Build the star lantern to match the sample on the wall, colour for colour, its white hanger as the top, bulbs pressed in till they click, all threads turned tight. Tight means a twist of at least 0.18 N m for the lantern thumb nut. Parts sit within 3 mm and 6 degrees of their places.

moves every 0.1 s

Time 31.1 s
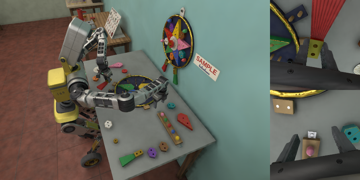C545 R541715425500600500578500562070e487653379 L442713486511599512424500565025e428639550

R513499459500524500500 L509503471500551500500e516509486
R511500465500521500500 L508508472500549500500e515511487
R508500473500516500500 L508512476500543500500e513511488
R504500485499509500500 L505511483500531500500
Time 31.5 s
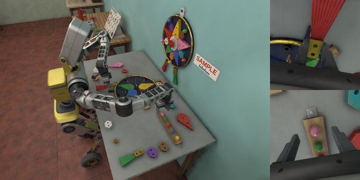C545 R546715411500600500593500538070e485654372 L446716475516599503483499598025e435643543

R502500495499504500500 L503507490499518500500
L501503496499508500500
R500500500
hold
L500500500
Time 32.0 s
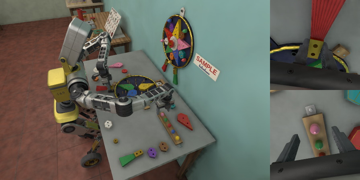C545 R546715410500600500593500536070e485654372 L446718473516599501494500600025e436645543

R500501500500499500465
R499502500 L501502499
R498503500 L501503499
R499504500501500500500 L500504500
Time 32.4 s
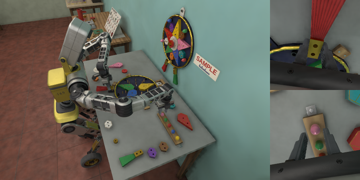C545 R546715410500600500593500537035e485654372 L446718473516599501494500600025e437646542

R500505500 L499505500
R500506500 L500505500
R500506500 L500505500
R500505500 L500505500
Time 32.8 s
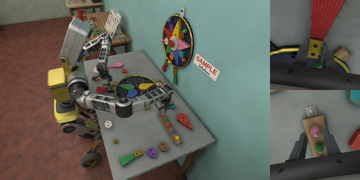C545 R545718411500600501593500537035e485655371 L446720473516599501494500600025e437647542

R500505500 L500505499
R500505500 L500505499
R500505500 L500504500
R500505500 L500504500500501500500
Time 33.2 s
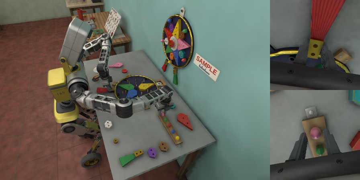C545 R545720411500600501593500537035e485656372 L446722473516599501494500600025e438648542

R500505500 L500505500
R500505500 L500505500
R500505500 L500505500
R500505500 L500505500
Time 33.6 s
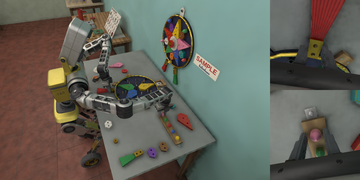C545 R545722411500600501593500537035e485657372 L446725473516599501494500600025e438649541

R500505500 L500504500
hold
hold
hold
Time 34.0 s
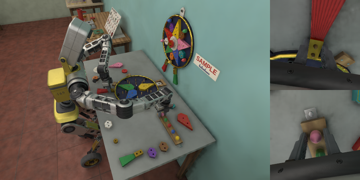C545 R545724411500600501593500537035e485658372 L446725473516599501494500600025e439650541

R500500500500500500480 L500501500500500500540
L500501500500500500540
L500501500500500500540
L500501500500500500518
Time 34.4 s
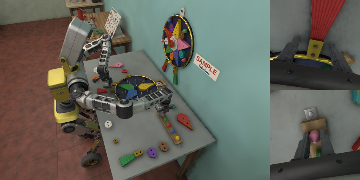C545 R545723411500600501593500537022e485658372 L446726473516599501494500600065e439650541

R500500499500500500492 L500500500
hold
R500494500 L500494500
R500479500 L500479500
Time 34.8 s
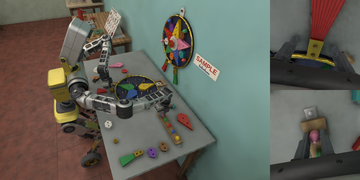C545 R546723410500600501593500537021e485657371 L446725473516599501494500600073e439650541

R498467503500500501500e499484503 L500470502
R493467510500499501500 L500475508500499501500
R486473521499498500500 L500485517500498502500
R476480534499497500500 L500494530500497503500
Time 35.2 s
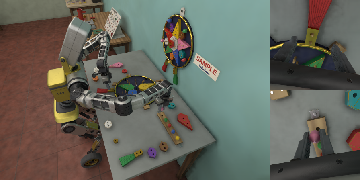C545 R542710415500600500592500538021e484651372 L446715477515599501493500600073e434644546

R468486545500496500500 L501498539500497504500
R464492551500495500500 L501500543500497505500
R463497552500495501500e504490518 L501500544500496505500e464506533
R462499553501495501500e505490523 L500501544500496504500e462506530
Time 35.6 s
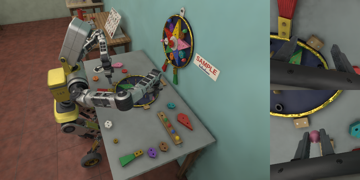C545 R527706436500600500590500544021e485646378 L446714495508600501488500599073e420647562

R462500552501495500500e505492526 L501500544500496504500e463508527
R462500552500495500500e505493530 L501500544500496504500e464509523
R463500552500495501500e505493535 L501500545499496504500e464509518
R463500552501495501500 L501500545499496505500
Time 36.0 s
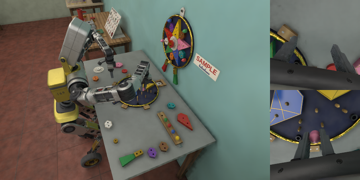C545 R511705458500600499586501551021e487643391 L447714514502600500482500598073e403651572

R462500552501495500500 L501500544500496505500
R462501552500495500500 L501500544500496504500
R463502552500495500500 L501500544500496504500
R463506552501495500500e493499549 L501500544499496504500
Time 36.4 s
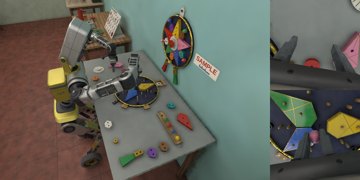C545 R494706481500600499582501557021e487642410 L447714534495600499476500597073e391655576

R463512551501495500500 L501500544499496504500
R464517550500495500500 L501501544500496504500
R469520544500496500500 L501504542500497504500
R478520531501497500500 L501509536499497504500e494502501
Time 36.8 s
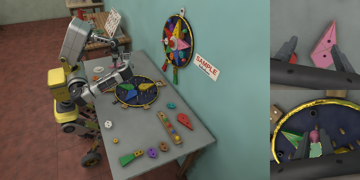C545 R478713502499600499578501563021e482645432 L447715553489599497471500596073e385658578

R487517518 L501512527
R495512507 L501510514501499501500
R499507501 L500507506501499501500
R501503499
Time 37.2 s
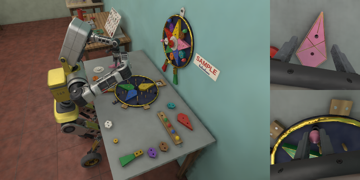C545 R475718507499600500577500564021e480649436 L447719560486599496469500595073e384659578

hold
hold
R500500500
hold
R500502501 L501502500500500499500
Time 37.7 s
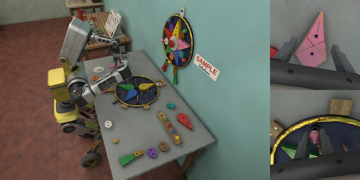C545 R475718507499600500577500564021e480649436 L447719560487599496469500595073e385659578

R500503501 L501504500
R500503500 L501505500
R500503500 L500505500
R500503500 L500505500
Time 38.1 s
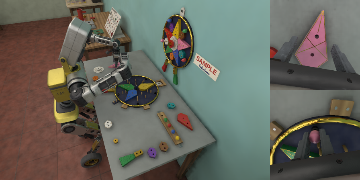C545 R475720507499600500577500564021e480650437 L448721560487599496469500595073e385660578

R500503500 L500505500
R500503500 L500505500
R500503500 L500505500
R499503500 L500505500
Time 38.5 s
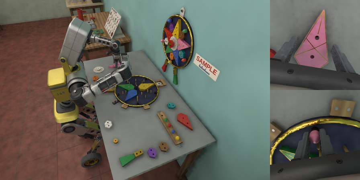C545 R475721507499600500577500564021e480650437 L448724560487599496469500595073e385660578

R500503500 L500505500
R500503500 L500505500
R500503500 L500505500
R500503500 L500505500
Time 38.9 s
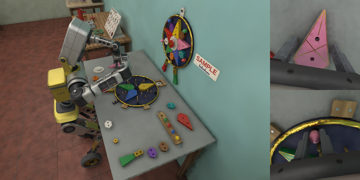C545 R475722507499600500577500564021e481651437 L448726560487599496469500595073e385661578

R500503500 L500504500
R500504500
R500506500 L500501500
R500508500
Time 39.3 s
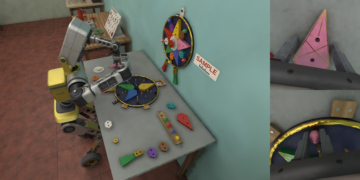C545 R475723507500600500577500564021e481651437 L448727560487599496469500595073e385661578

R500509500
R500511500
R500512500
R500501500
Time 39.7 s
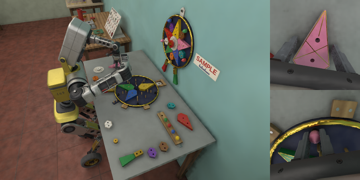C545 R475723507500600500577500564021e481652437 L447727560487599496469500595073e385661578

hold
hold
hold
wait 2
R500501500500500500510 L500501500500500500483
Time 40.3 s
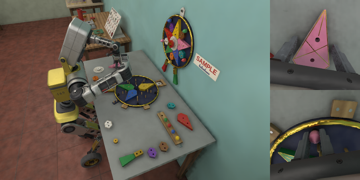C545 R475723507500600500577500564021e481651437 L448727560487599496469500595073e385661578

hold
L500500500
hold
R500495500 L500496500
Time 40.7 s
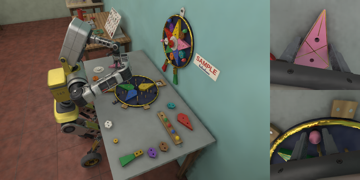C545 R475723507500600500577500564031e481652437 L448727560487599496469500595060e385661578

R500480500 L500482500500500500495
R501467499 L501468498500499500500
R504467494 L505466493500496500500
R510476486500501500500 L510471484500492500500
